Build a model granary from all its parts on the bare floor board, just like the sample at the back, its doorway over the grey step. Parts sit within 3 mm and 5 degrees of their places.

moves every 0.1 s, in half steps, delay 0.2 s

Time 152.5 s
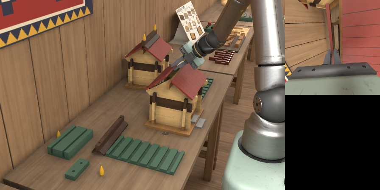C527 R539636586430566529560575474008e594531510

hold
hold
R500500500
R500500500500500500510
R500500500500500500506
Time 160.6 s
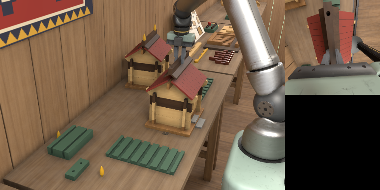C527 R545629584500600500592500461018e570535504

R500508500
R500518500498502499500
R498518499
R498512501
R500510500
R502508501
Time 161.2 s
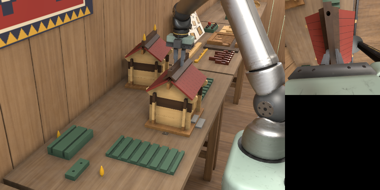C527 R544632584500600499591499460018e569536506

R500504500
hold
R500500500
hold
R500500500500500500514
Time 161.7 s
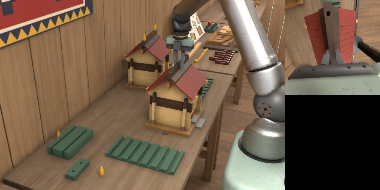C527 R544634584500600499592499460018e568536506

hold
hold
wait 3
R500484500
R501462498
R496430493
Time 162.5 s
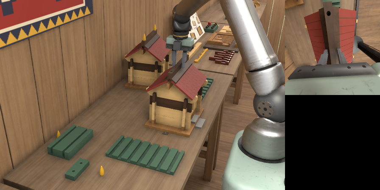C527 R544633584500600499591499460032e568536506

R486410484
R464430452
R443466424
R430506408
R433534406500500500500
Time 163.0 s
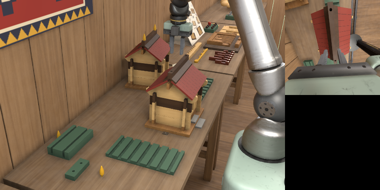C527 R539616576500600499591500460032e572531498

R433546406
R430546408
R432546408
R432548408
R432548408
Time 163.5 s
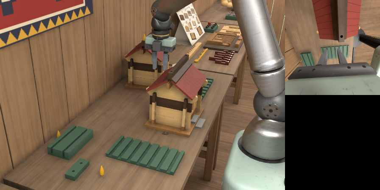C527 R520626550500600500591499460032e571528487

R430548408
R431546406
R433546406
R432548408
R432548408
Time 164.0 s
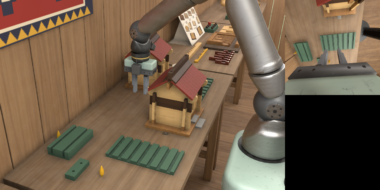C527 R499640522501600500591499460032e561531480

R432546408
R432546408
R432550410
R436556411
R442570419
